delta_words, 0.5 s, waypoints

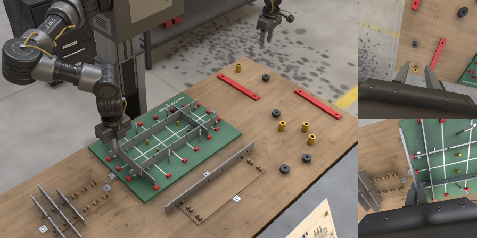R -204 993 933, 0 100 0, 74 0 67, 4. L 375 919 1487, 0 100 0, -71 0 -70, 40. Base. Camera 1124, 0 68 74, 100 -1 0

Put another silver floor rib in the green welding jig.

R right 127 down 10 away 136 close 4 L right 0 B500500500
